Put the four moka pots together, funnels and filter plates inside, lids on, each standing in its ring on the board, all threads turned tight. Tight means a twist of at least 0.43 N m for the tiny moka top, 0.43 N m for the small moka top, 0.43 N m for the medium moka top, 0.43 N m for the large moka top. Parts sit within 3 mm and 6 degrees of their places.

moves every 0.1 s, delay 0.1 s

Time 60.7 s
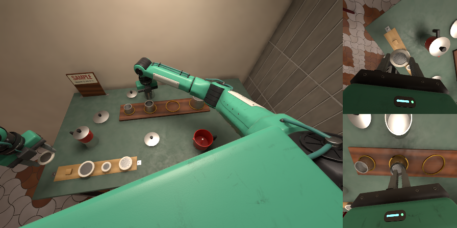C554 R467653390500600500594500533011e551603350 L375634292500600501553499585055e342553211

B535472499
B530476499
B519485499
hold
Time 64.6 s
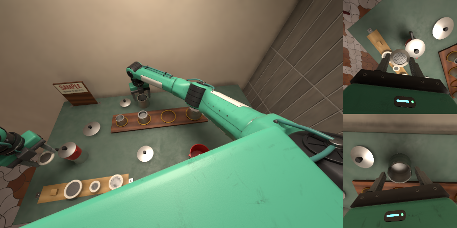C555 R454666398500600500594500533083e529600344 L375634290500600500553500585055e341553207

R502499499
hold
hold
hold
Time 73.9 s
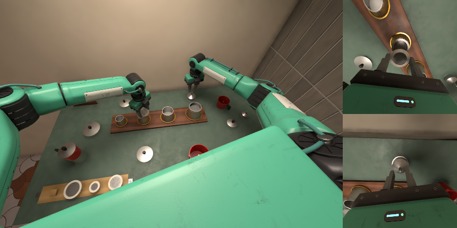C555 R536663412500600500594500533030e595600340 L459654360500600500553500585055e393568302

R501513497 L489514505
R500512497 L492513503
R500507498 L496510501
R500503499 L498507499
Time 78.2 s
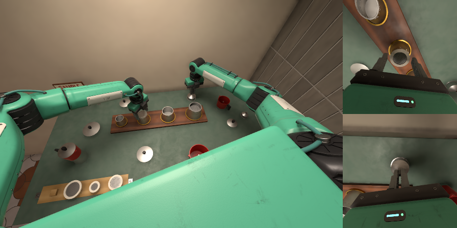C555 R537667412500600500594500534007e594601339 L456661362500600500553500585069e393572301

R500474499 L500484498501500499500
R498468497500500502500 L501479499502500495500
R495466495499500504500 L501476499504500490500
R487466490497500508500 L503473500507500484500
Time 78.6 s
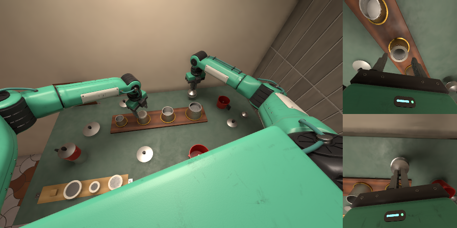C555 R536654411497600499594503533007e597598340 L456652362508600503553493585069e388569299

R479467485494500514500 L504470501509500478460
R472470479492500520500 L505469502509500474460
R467471476490500524500 L506468502510500472460
R465471474489500526500e502509494 L507466502511500471463
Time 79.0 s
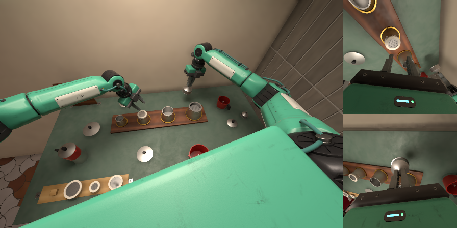C555 R524641403469594488589533531007e600599338 L459639364543589517544463582028e373573287

R464470474490500527500 L506465502511500471500
R465470474490500527500 L505465502511500471500
R465469473489499527500 L504464501511500471500
R465469474489499527500 L503464501511500471500
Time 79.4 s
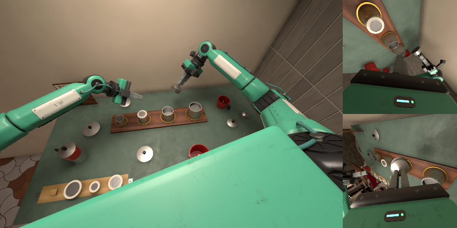C555 R509627392435572475568570523007e601605334 L462623365576559529522435573000e365586274

R465468475489500527500 L503463501512500471500
R466468475489500527500 L502464501511500472500
R468468475490500527500 L501466500510500473500
R469468475490500526500 L501472499509500478500
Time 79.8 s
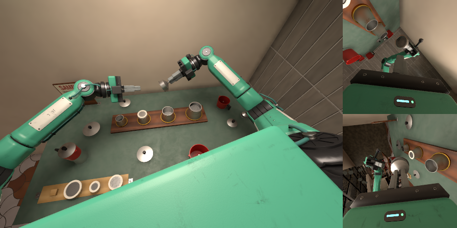C555 R494613382413536466534593510007e596616328 L463607366592518536492421561000e369604264

R471469477490500525500 L501480499507500484500
R476475481492500521500 L501487499504500489500
R483482486494500515500
R490489492496500509500
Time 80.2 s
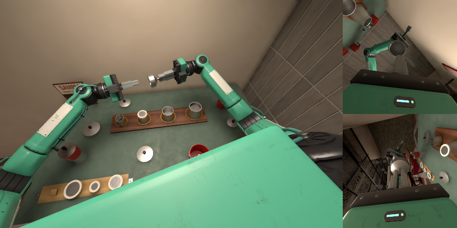C555 R483603374407504464504600498007e588626322 L463602366593500536479420556000e374613262

R496495496
R499499498500500501500
hold
L500499499
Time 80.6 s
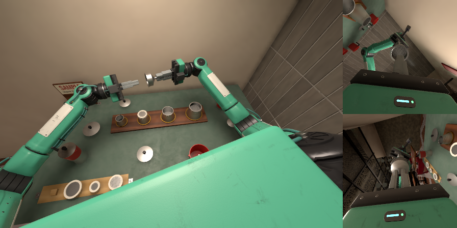C555 R482602374407500464501600497007e586628321 L463602366593500536478420556000e374613262

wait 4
R501499498 L501499499
hold
L501499498
hold
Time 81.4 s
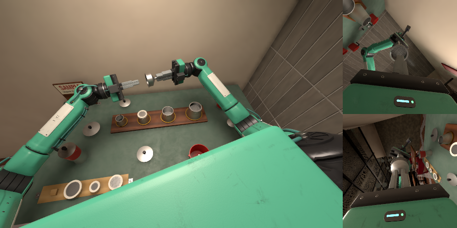C555 R483602374407500464501600497007e586628321 L463602366593500536478420556000e374613262

hold
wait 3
L504498500
L509498500
L514498501500499499500
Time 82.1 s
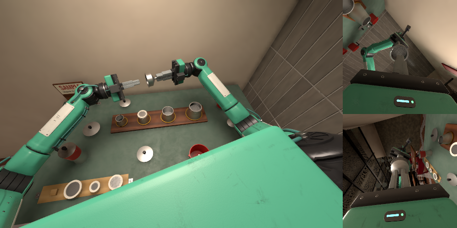C555 R483602374407500464501600497007e586628321 L465601367593500536478420556000e375613263

L516499501
L515499502
L512498502
L510498502
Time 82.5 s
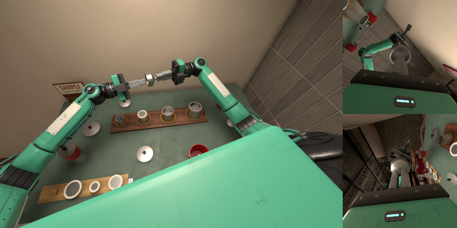C555 R483602374407500464501600497007e586628321 L472601368593499537477420556000e377613266

L508499502
L507499501
L505499501500499500535
L502499500
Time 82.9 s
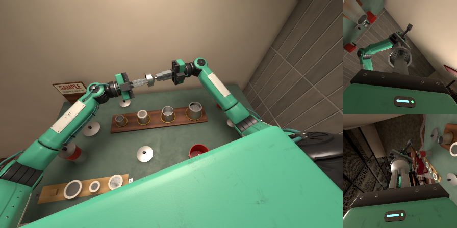C555 R483602374407500464501600497007e586628321 L475601369593499538477420556000e379613268

hold
hold
hold
hold
R500499499500500500518
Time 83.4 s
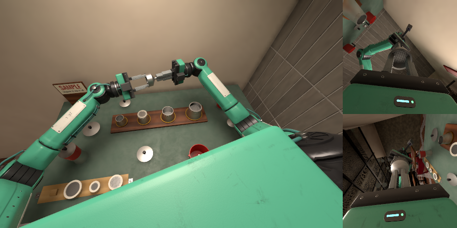C555 R483602374407500464501600497007e586628321 L475601369593499538477420556033e379613268

hold
hold
hold
R502499499 L499499498
R505499500 L496500496500500501500
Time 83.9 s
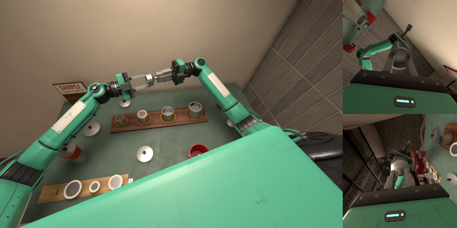C555 R483602374407500464501600497025e587627321 L475601369593499538477420556033e379613268

R511499502 L495503495499500504500
R517500505501500500500 L497507495497501508500
R525504507503500497500e515490502 L503513496494501514500
R533510508507500493500e523486503 L510518497492500520500
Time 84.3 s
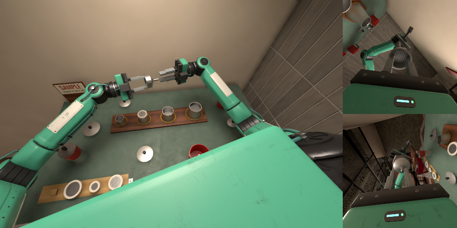C555 R489602376407501464502600498025e591625321 L474604368592509537484421559033e374606269

R542518509512499489500e528482503 L516522498491500523500
R548527509517498485500 L518524498490500524500
R552532508521497481540 L517524498490500525500
R555535508522496479540 L516524498490500526500
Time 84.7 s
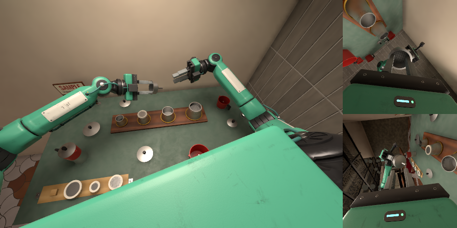C555 R508612380410526465520596519025e606617321 L480615367583545533511429569032e372581283

R556535509522494478540 L515523498490500526500
R557534509521493477540 L515522497489500526500
R557533509520492477526 L514522497489500526500
R557533509519490477500 L514522497490500526500
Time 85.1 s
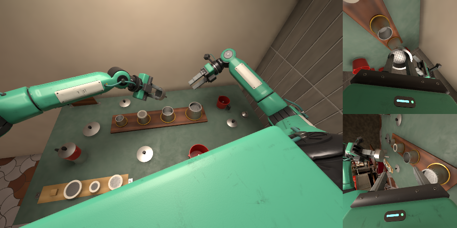C555 R534628384429564472546573551092e619606319 L487626367558578523535450579032e386562299

R558533510519489476500 L513521496490500525500
R558533510518489476500 L513520496490500525500
R558531509516489476500 L512520496490500524500
R557530510515488476500 L512519496491500522500
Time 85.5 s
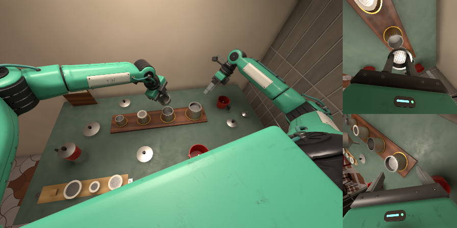C555 R560643389461591484555537575092e627597316 L492635367524597509549480585032e410554310

R552527509513488477500 L509517496494500517500
R544525507510490480500 L505513497496500511500
R532520505507493485500 L501508498498500506500
R520514503504496490500
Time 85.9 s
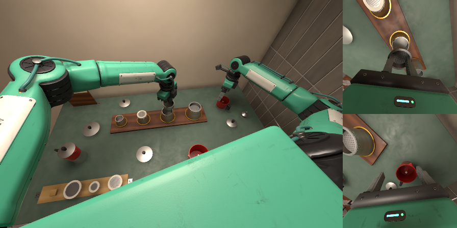C555 R582655393493600497547506588092e630593313 L495642366501600500552499586033e424555314

R510509501502498495500 L499500498
R503504499501499498500 L500499498500500500500
L500499499
hold
